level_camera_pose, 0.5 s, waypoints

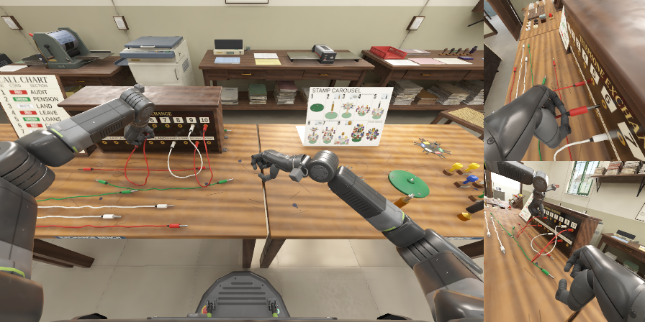R 52 455 363, -53 85 2, -54 -36 76, 7, tips 18 31 106, 18 63 108, 7 44 74, -10 40 66, -21 39 59. L -395 439 531, 13 92 37, 97 -20 15, 0, tips 17 -38 107, 19 -53 108, 7 -46 62, -10 -43 55, -22 -42 50. Base. Head 0 46. Camera 609, 0 73 68, 100 0 0
R513614341447585502446464576007t500500500i500500500m500500500r500500500l500500500 L401610383513592537597480515000t500500500i500500500m500500500r500500500l500500500 B500500500 E500500

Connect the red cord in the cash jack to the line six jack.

R513614341447585502446465576007l500500499 L401610383513590541597479514000t501494497i501507496
